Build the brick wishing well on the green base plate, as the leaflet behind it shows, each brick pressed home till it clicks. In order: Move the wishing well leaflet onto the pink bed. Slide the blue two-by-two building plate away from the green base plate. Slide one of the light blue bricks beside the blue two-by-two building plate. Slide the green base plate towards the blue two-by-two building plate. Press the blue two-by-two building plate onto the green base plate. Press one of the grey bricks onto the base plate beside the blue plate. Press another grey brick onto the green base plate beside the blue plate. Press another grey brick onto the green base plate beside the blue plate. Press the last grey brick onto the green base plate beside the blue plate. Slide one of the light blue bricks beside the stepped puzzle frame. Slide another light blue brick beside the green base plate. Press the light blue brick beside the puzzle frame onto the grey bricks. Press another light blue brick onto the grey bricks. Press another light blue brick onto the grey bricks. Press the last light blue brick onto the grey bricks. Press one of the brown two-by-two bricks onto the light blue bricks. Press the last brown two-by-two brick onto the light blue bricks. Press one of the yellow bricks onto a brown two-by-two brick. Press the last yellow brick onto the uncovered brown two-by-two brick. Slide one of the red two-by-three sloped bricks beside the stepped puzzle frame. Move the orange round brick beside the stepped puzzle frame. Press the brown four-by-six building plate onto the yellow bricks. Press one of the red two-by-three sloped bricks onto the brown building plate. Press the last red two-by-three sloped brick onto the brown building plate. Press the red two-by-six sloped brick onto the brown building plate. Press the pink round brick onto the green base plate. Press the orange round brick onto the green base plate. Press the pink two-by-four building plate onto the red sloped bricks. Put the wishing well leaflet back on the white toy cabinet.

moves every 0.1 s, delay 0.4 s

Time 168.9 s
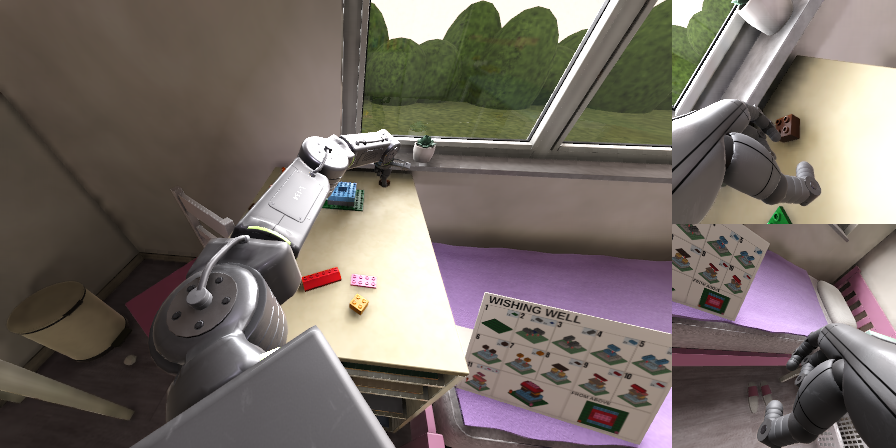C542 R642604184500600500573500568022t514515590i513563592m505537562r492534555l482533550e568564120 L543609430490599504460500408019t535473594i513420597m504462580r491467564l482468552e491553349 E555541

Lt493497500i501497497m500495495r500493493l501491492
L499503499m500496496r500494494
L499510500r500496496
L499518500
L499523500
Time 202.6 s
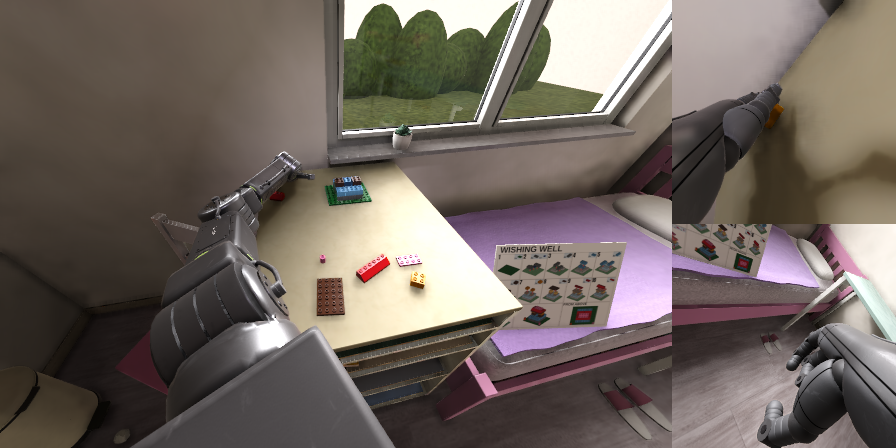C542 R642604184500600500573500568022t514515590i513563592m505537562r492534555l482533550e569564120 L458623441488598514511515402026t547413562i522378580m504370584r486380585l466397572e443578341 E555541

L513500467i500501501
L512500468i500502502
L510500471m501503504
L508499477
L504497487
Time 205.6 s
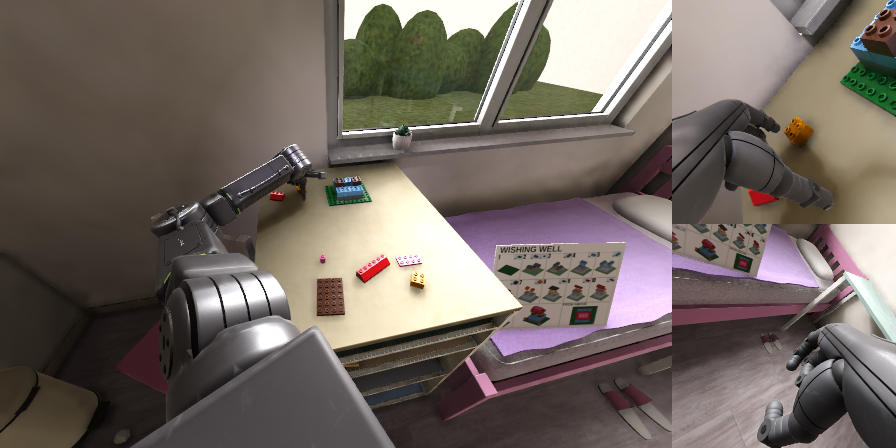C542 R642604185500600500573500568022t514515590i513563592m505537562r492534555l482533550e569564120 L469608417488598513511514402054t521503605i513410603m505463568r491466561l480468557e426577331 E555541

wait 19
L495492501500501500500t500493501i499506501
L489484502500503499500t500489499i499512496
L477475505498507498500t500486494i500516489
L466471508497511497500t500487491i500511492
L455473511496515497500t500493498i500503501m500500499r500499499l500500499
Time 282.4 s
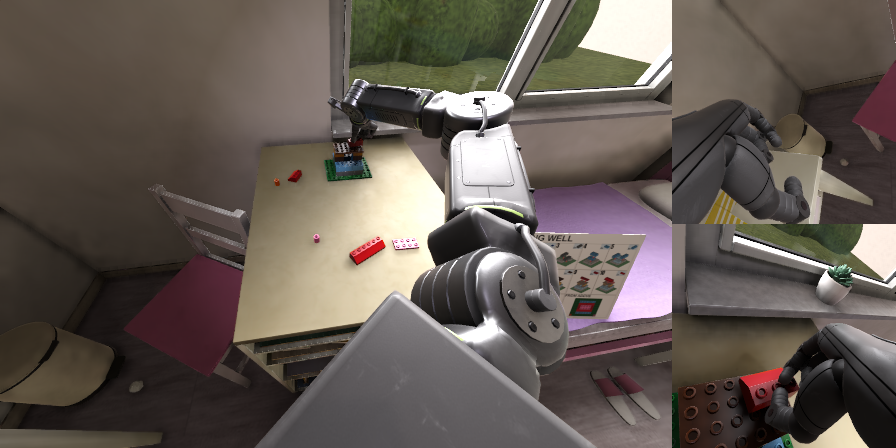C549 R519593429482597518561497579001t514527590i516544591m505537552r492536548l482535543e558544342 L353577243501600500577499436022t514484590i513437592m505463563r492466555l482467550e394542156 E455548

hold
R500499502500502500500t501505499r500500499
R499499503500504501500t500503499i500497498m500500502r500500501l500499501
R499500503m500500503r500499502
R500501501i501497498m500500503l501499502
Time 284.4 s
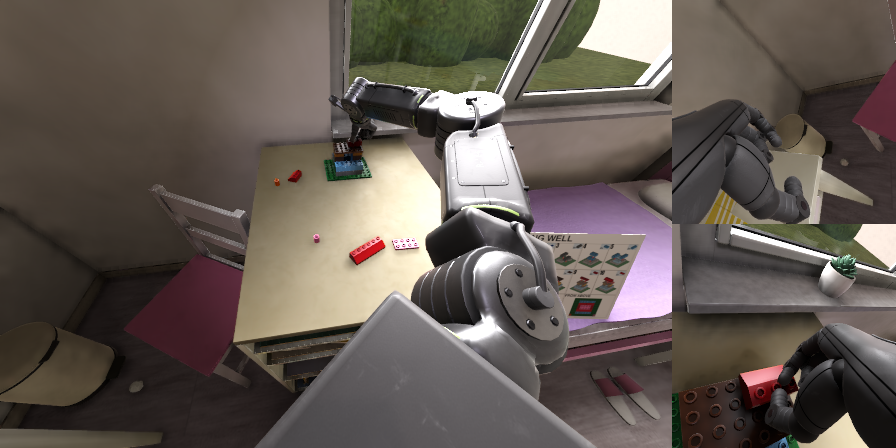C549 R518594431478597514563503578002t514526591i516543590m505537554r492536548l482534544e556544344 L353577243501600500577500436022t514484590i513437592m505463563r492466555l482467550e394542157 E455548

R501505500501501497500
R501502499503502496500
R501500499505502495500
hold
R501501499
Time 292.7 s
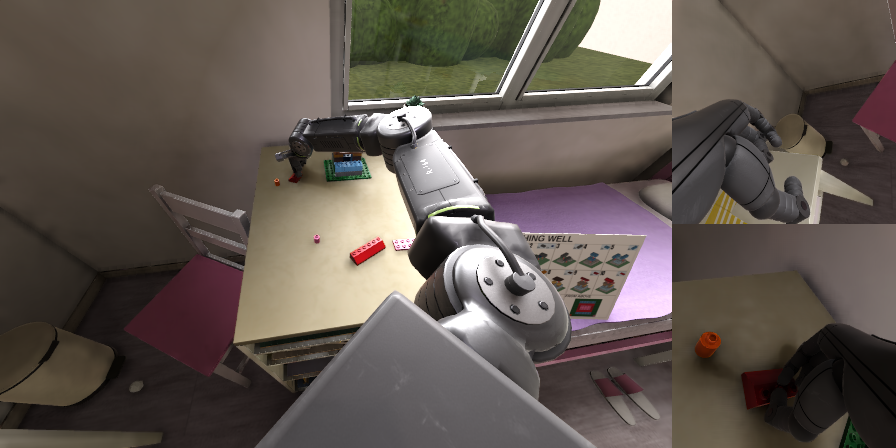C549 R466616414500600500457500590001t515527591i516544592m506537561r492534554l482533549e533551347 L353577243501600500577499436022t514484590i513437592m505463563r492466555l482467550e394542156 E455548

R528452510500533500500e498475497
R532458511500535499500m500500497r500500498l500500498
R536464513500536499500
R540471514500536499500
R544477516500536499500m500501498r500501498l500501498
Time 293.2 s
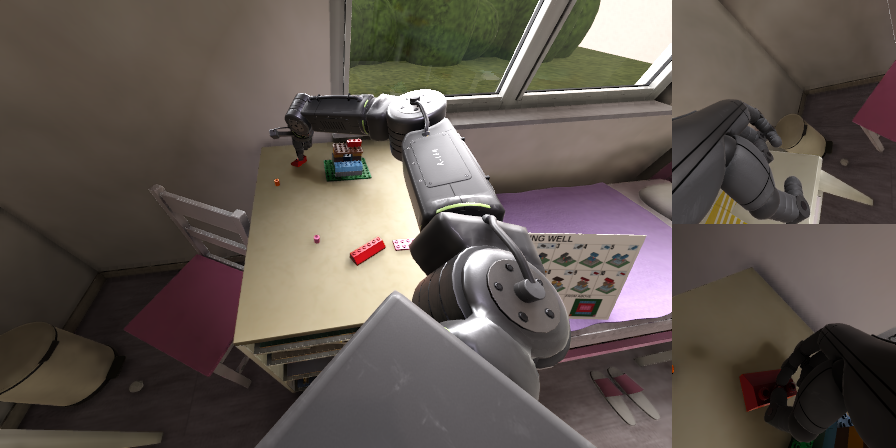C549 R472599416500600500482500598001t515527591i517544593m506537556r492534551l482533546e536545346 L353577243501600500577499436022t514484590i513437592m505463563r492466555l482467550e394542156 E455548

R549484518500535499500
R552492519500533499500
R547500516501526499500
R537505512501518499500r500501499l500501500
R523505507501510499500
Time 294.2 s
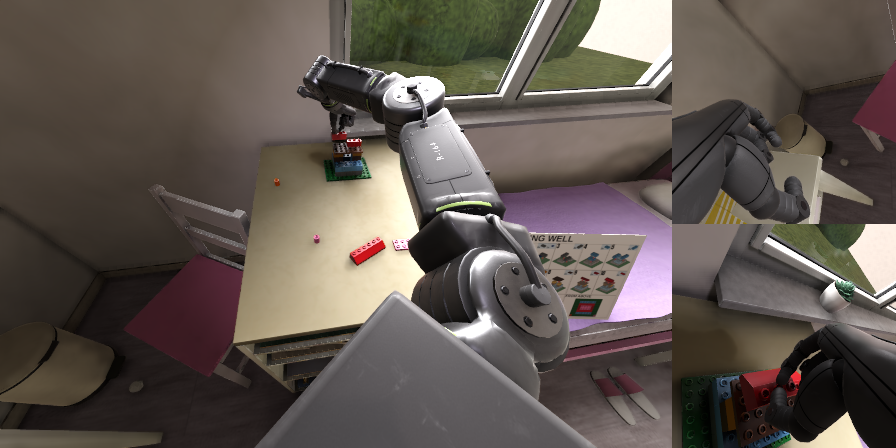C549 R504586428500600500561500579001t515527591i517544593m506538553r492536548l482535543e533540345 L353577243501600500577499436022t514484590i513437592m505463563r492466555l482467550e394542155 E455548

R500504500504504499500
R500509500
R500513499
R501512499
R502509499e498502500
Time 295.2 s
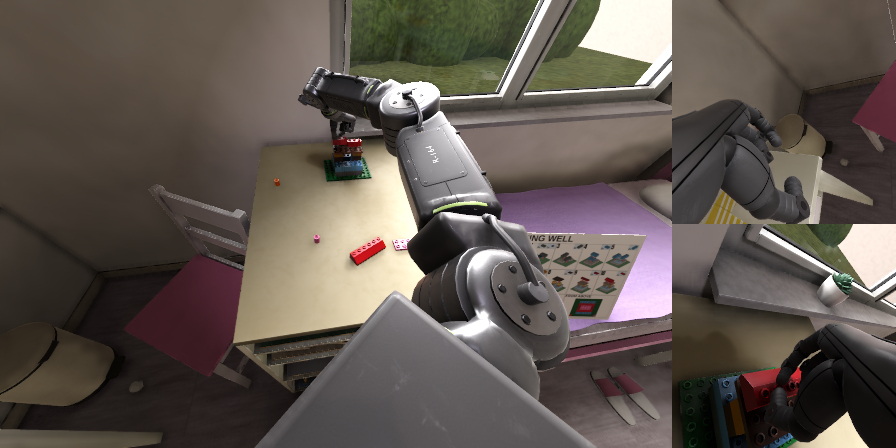C549 R505591428501600503565497576001t515527591i517544593m506538553r492536547l482535543e532542346 L353577243501600500577499436022t514484590i513437592m505463563r492466555l482467550e394542156 E455548

R502501499
R502502499
R502502499
R502502499
R502501500
R501500500
R499500500
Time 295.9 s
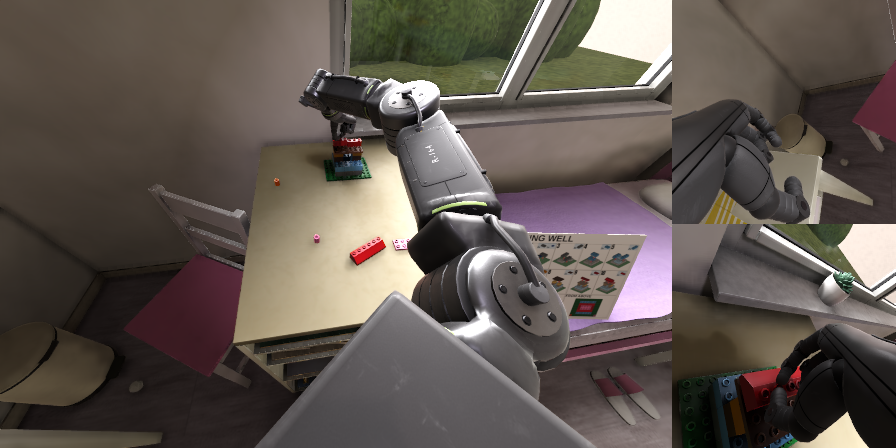C549 R505592428501600503565497576001t515527591i517544593m506538553r492536547l482535543e532542346 L353577243501600500577499436022t514484590i513437592m505463563r492466555l482467550e394542156 E455548

R499501498
R500501497
R501503498498500502500
R502505500497500503500
R502508502495500504500
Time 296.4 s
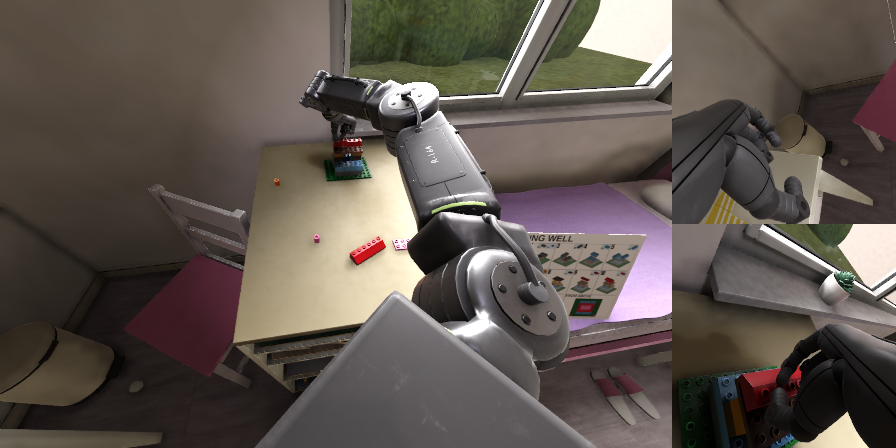C549 R505592429501600503565497576001t515527591i517544593m506538553r492536547l482535543e532542346 L353577243501600500577500436022t514484590i513437592m505463563r492466555l482467550e394542156 E455548

R502512502495500505500t502507497
R503515503495500504500
R502517503496500503500
R502517503t500508498
R502516502
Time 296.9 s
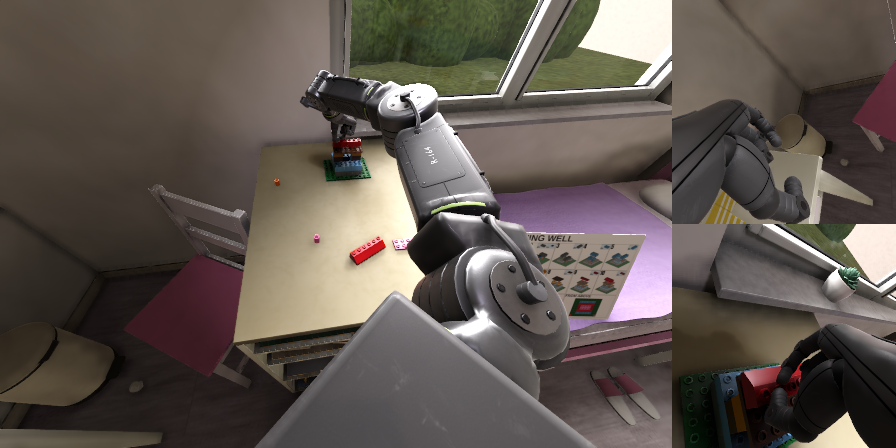C549 R505593429498600500565501576002t515527591i517544592m506538553r492536547l482535543e531543346 L353577243501600500577500436022t514484590i513437592m505463563r492466555l482467550e394542156 E455548

R502510501500500499500
R501505500502500497500
R501501499504500495500
R500498498505500495500
R501498498
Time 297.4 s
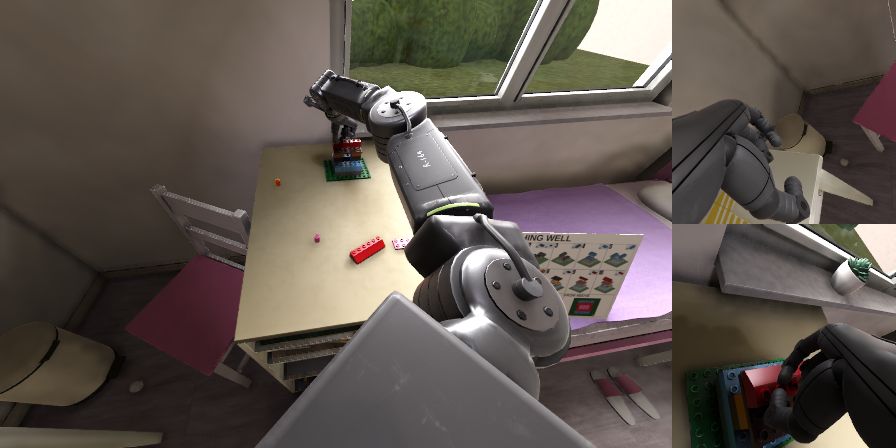C548 R505594431494600496565507576002t515526590i517544590m506538553r492536547l482535543e528546348 L353578243501600501577500436022t514484590i513437592m505463563r492466555l482467550e394542158 E455548

hold
hold
hold
hold
R501498499t500503498i500496498
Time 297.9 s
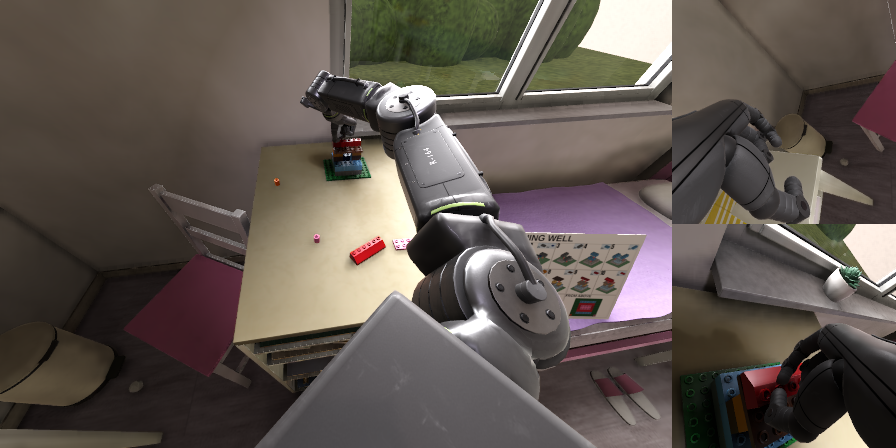C549 R505593429499600501565500576002t515527591i517544592m506538553r492536547l482535543e532543346 L353577243501600500577499436022t514484590i513437592m505463563r492466555l482467550e394542156 E455548

R501497499t500500499i500499500
R500495499t500499500i500501500
R500493498t500498500i500502500
R498494495496500503500t500497500i500504500
R496497493492500505500t500493500i499511500m500499504r500499504l500499503
R496501494492500505500t500496500i498510500m500498506r500499503
R498504496t500499500m500499507l501498503
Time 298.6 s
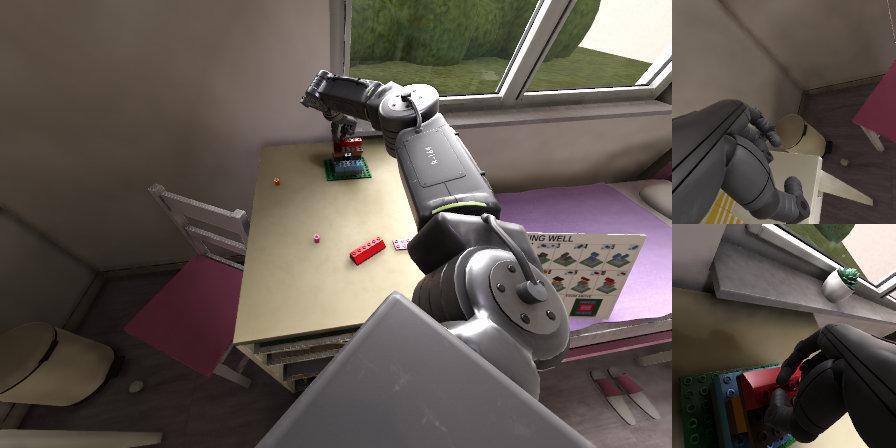C549 R505593429499600501565499576002t514526591i517544592m506538553r492536547l482535543e532543346 L353577243501600500577499436022t514484590i513437592m505463563r492466555l482467550e394542155 E455548

R500508498t500502500m500500505r500498503l501498503
R501512500m500501504r500498503
R502515500
R501517500i499501501r500500502l500500501
R501517500
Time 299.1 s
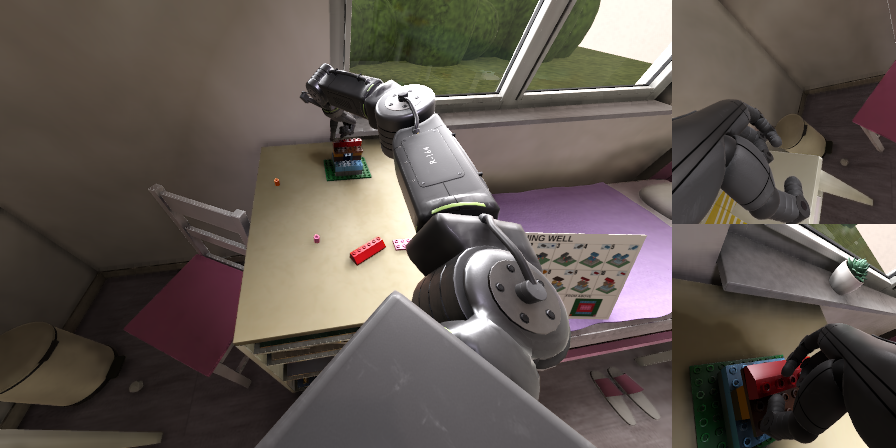C549 R504592427495600494565508576012t514521591i516555592m506536557r492535550l482534546e530543346 L353577243501600500577499436022t514484590i513437592m505463563r492466555l482467550e394542156 E455548

R500515501i498503504
R501511500t500502500i499502504r500501501l500501501
R501506500t501504499i500499503m500500498r500501499l500501500
R500502499t501507498i500496502m500500497r500500498l501501498
R500498499t501507498
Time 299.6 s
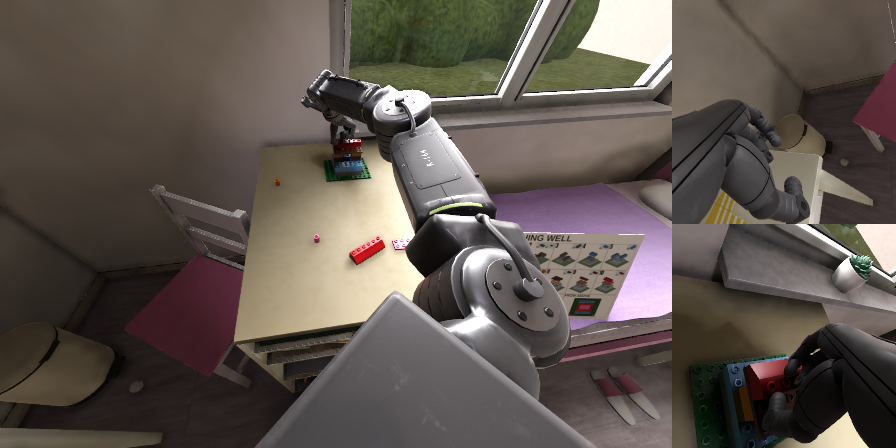C548 R504595428494600495565508576010t514523590i515554587m506537562r492533554l482532549e530545347 L353577243501600501577500436022t514484590i513437592m505463563r492466555l482467550e394542157 E455548

R500496498t501505499m500500497r500500498
R500494498t501501500i500500502r500500498l500500498e498494499
R501491498t500500501m500500497r500500498
R501489498i500500501r500500498l500500498
R501491498t499493502i499505502m500500505r499500504l500500504
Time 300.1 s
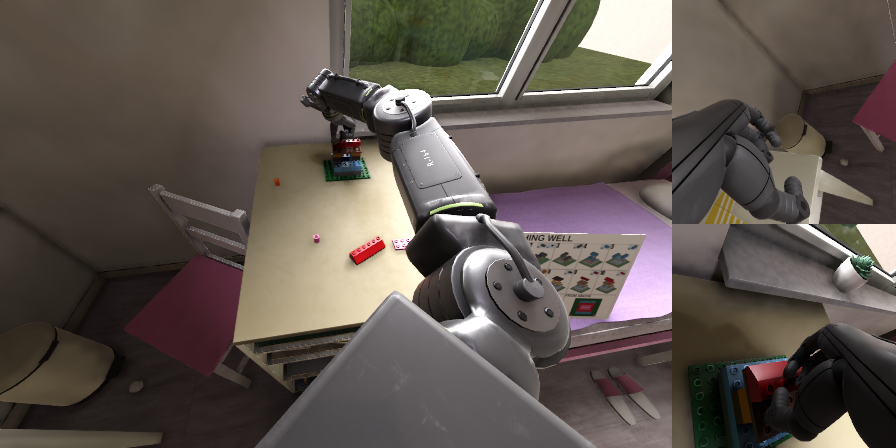C549 R504594428495600494565508576004t514527589i516551587m506537560r492534553l482533548e530545346 L353577243501600500577499436022t514484590i513437592m505463563r492466555l482467550e394542156 E455548

Rr499501504
Rl500501503
Rr500500502l500500501
hold
hold
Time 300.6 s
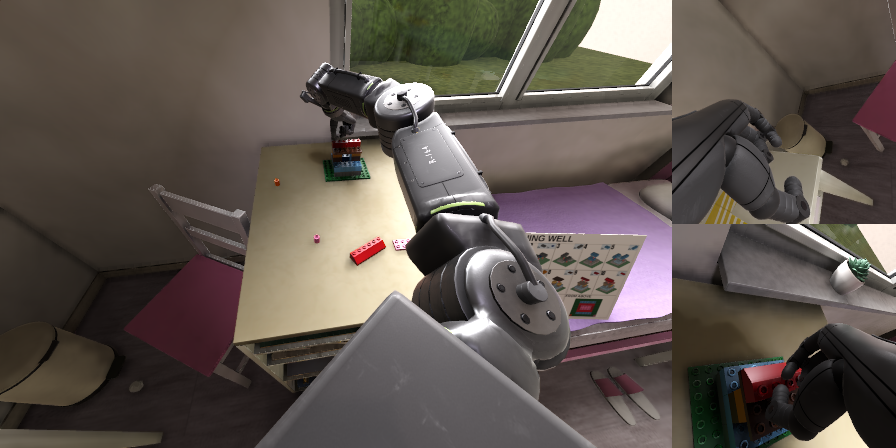C549 R504591427494600493565509576003t515528589i515552591m506537557r492533551l482533546e530542346 L353577243501600500577500436022t514484590i513437592m505463563r492466555l482467550e394542156 E455548

R500501497
R499502496
R499503497
R499505498
R500509499
R501512500
R502514500
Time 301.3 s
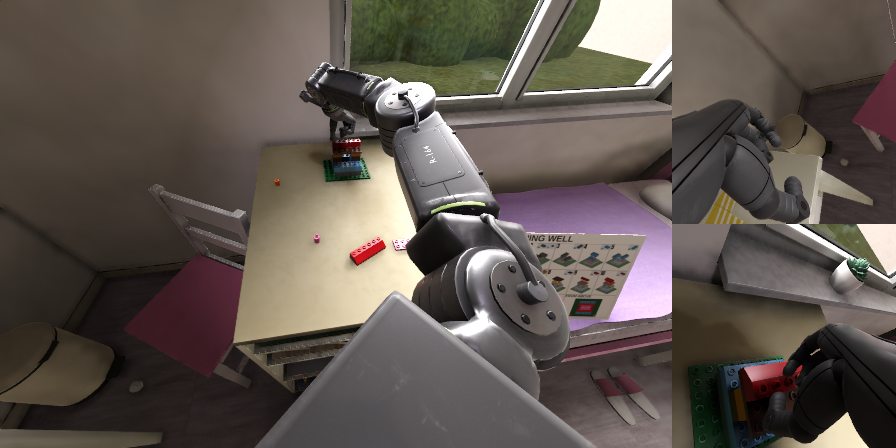C549 R503591426494600493565509576011t514523590i515555592m506537562r492533556l482533550e531542346 L353577243501600500577499436022t514484590i513437592m505463563r492466555l482467550e394542156 E455548

R501516500
R501517500i499503503
Ri499503505
R500511500i498504506
R500506500i498504507
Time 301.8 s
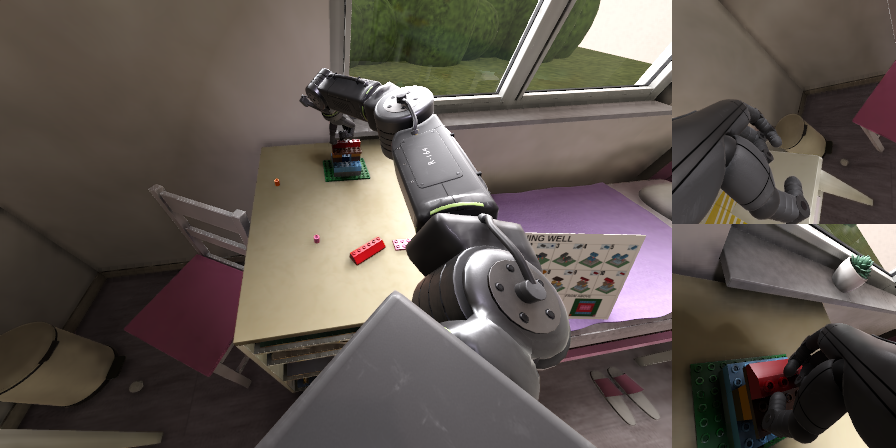C549 R503594427494600494565508576010t514523590i515554589m506537562r492533556l482533550e530544346 L353577243501600500577500436022t514484590i513437592m505463563r492466555l482467550e394542156 E455548

R500502499i498504508
R500499499t500499502i498505508
R500498498t500500501
R501497498i498506506
R501495498
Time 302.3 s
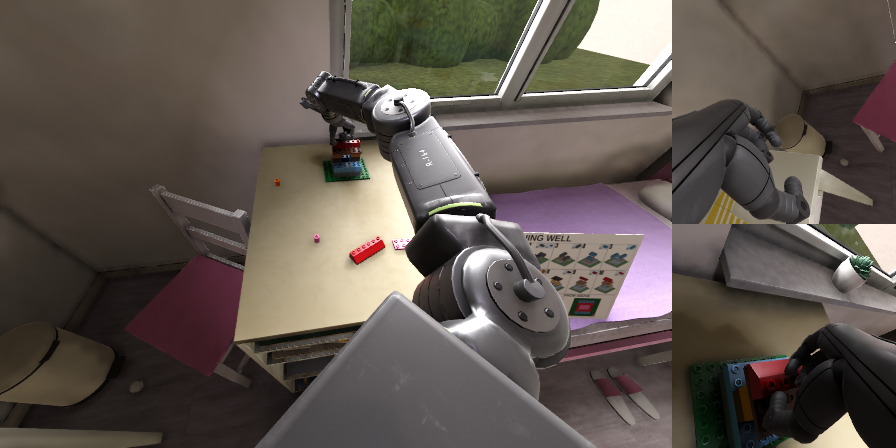C548 R503595428495600495565507576010t514524589i515554587m506537562r492533556l482533550e530545347 L353578243501600501577500436022t514484590i513437592m505463563r492466555l482467550e394542157 E455548

R502494499t500500499i499505503
R502494499i499504501
Ri500501499
Ri501497496
Ri501496496
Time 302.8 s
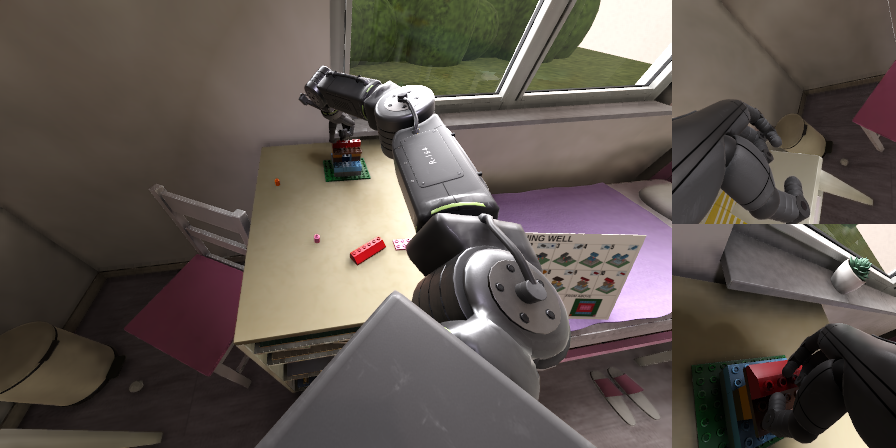C549 R503593426495600494565508576011t514523591i514556595m506537562r492533556l482533550e531543346 L353577243501600500577499436022t514484590i513437592m505463563r492466555l482467550e394542156 E455548

hold
hold
R500501499
hold
R500503499
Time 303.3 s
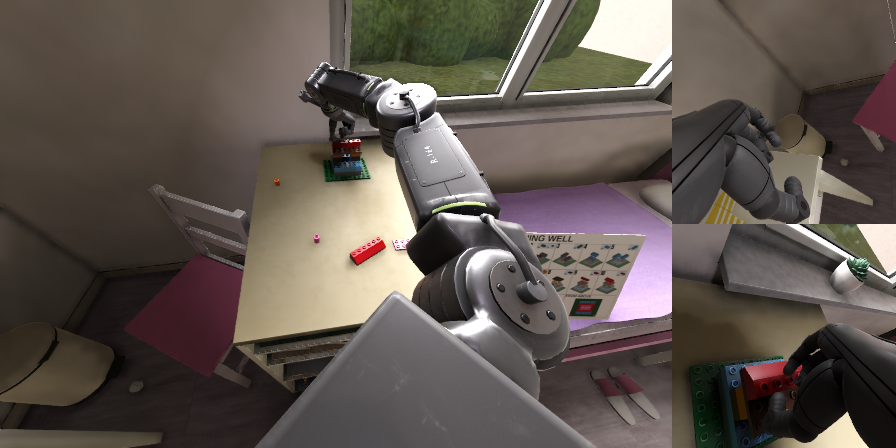C549 R503591426494600493565509576012t514523590i514557592m506537562r492533556l482533550e531542346 L353577243501600500577499436022t514484590i513437592m505463563r492466555l482467550e394542156 E455548

R500505499
R501509499
R501512500
R502514500
R502516500
R501516500
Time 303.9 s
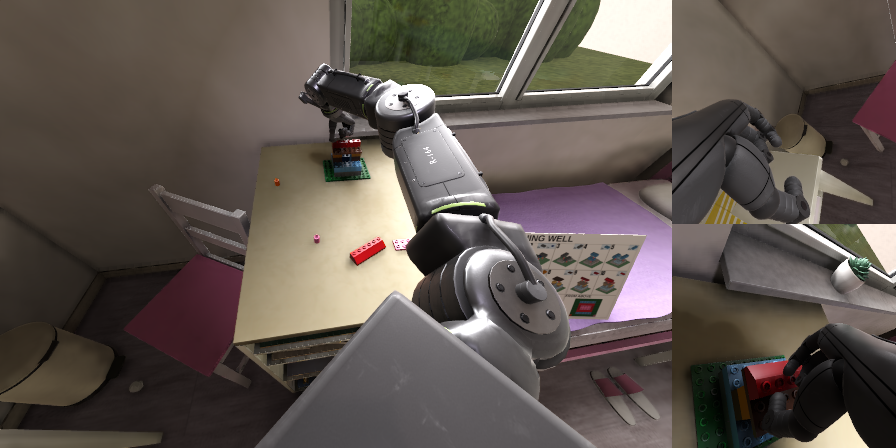C549 R503592426494600493565509576011t514523590i514556592m506537562r492533556l482533550e531543346 L353577243501600500577499436022t514484590i513437592m505463563r492466555l482467550e394542156 E455548

Ri499503505
R500511500
R500506500i499503507
R500502499t501500502
R500499498i499504507
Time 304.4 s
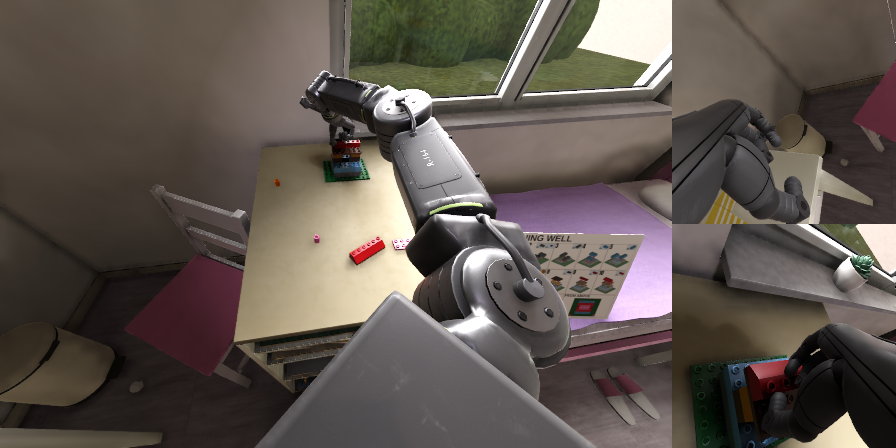C548 R503595428494600495565508576010t514523589i515554587m506537562r492533556l482533550e530545347 L353577243501600501577500436022t514484590i513437592m505463563r492466555l482467550e394542157 E455548

R500498498t500500501
R501497498i499505506
R501495498
R501493499i499504503
R502494499i499503501
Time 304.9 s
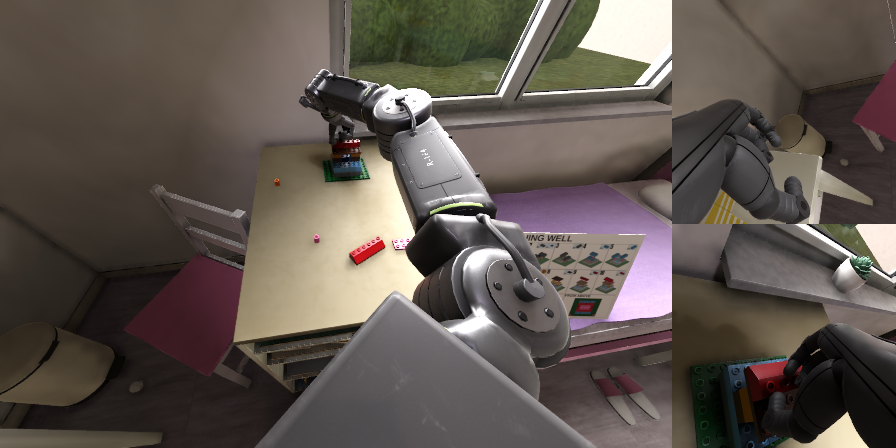C549 R503594427495600494565508576010t515523591i515555591m506537562r492533556l482533550e530544347 L353577243501600500577499436022t514484590i513437592m505463563r492466555l482467550e394542156 E455548

Rt500500499i499500498
Ri500497496
hold
Ri501498498
R500499497
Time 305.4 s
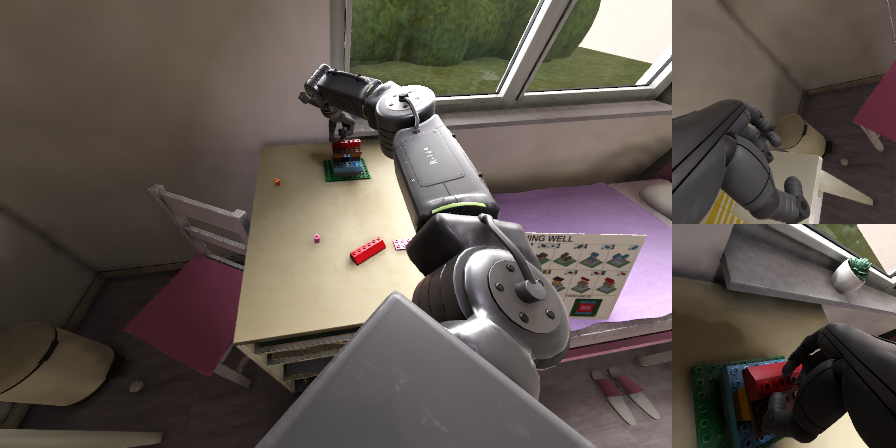C549 R503592426494600493565509576013t514523591i514559596m506537562r492533556l482533550e531543346 L353577243501600500577499436022t514484590i513437592m505463563r492466555l482467550e394542156 E455548

R499496489500497500500e513491498
R498492478500492500500
R497489461501483500500
R496489448501474499500
R494491441501468500500e561494488
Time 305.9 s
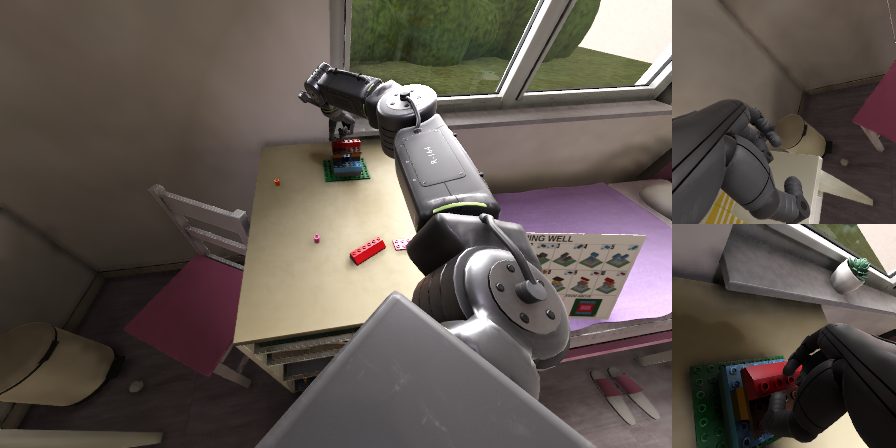C549 R503591426494600493564509576011t514523590i515556592m506537562r492533556l482533550e531543346 L353577243501600500577499436022t514484590i513437592m505463563r492466555l482467550e394542156 E455548

R493494442500465500500
R493497445500463500500
R494499448500462500500
R494500451500462500500
R495501452500463500500
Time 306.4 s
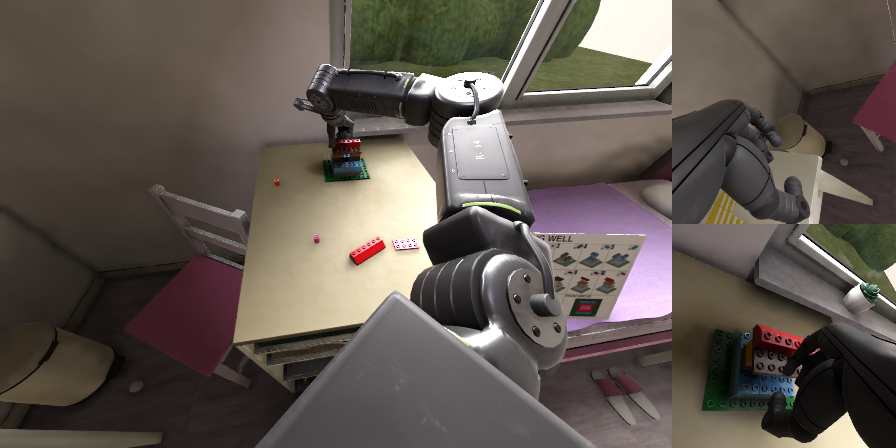C549 R501588410497600494542506590011t514523590i515556592m506537562r492533556l482533550e551538343 L353577243501600500577499436022t514484590i513437592m505463563r492466555l482467550e394542156 E455548

R495502454501463500500
R495503455501463501500
R495504456501462501500
R495505456500462501500
R495507456500462501500
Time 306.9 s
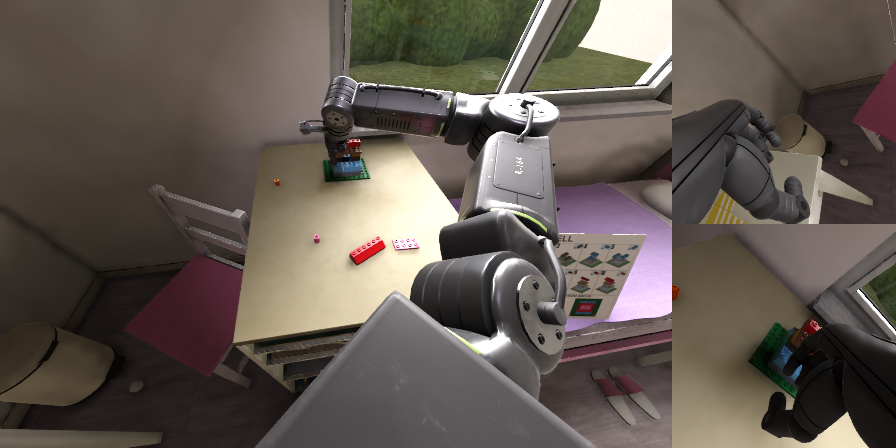C549 R497587386501600495484505599011t514523590i515556592m506537562r492533556l482533550e570543337 L353577243501600500577499436022t514484590i513437592m505463563r492466555l482467550e394542156 E455548

R495509455500463501500
R495511455500463501500
R496513454500463501500
R495516453500462502500
R495519452500463502500
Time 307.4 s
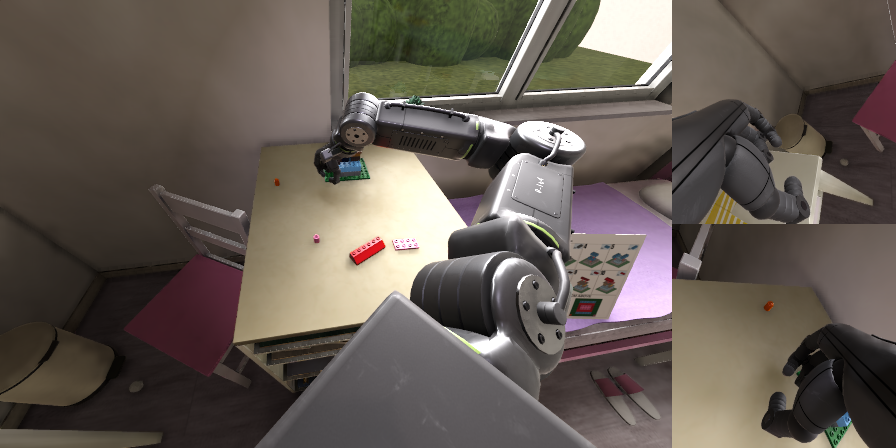C549 R495589370503600498438503578011t514523590i515556592m506537562r492533556l482533550e581551330 L353577243501600500577499436022t514484590i513437592m505463563r492466555l482467550e394542156 E455548

R495526450500463502500
R495531452500466501500
R496532460500472501500
R497528471499480501500
R499519483499489501500
